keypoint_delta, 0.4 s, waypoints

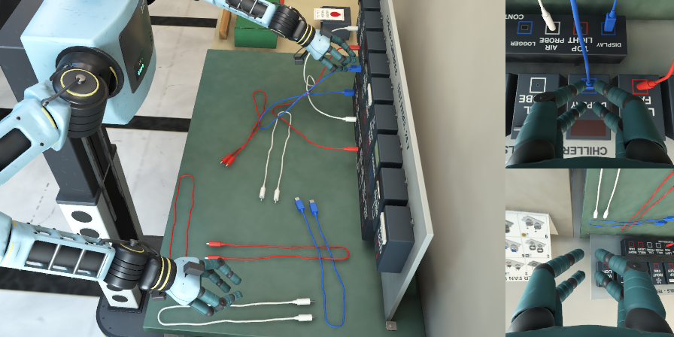R -49 894 443, 80 60 7, -8 0 100, 14, tips 19 -15 131, 19 15 131, -19 15 131, -19 -15 131. L 265 888 1152, 84 53 -7, 8 1 100, 9, tips 19 13 131, 19 -13 131, -19 -12 131, -19 11 131. Base. Camera 1112, 0 76 65, 100 0 0

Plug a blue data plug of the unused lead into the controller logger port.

R553506506465534567431534566t500499500i500501501m500501501r500499500 L422481513510479522513479504t500505500i500495500m500495500r500506500 B500500500
